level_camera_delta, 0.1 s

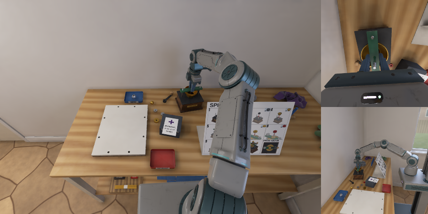R 197 652 733, 0 100 0, 20 0 -98, 26. Base. Head -3 49. Camera 800, 0 75 66, 100 0 0

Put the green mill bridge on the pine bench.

R500492500500500500490 B500500500
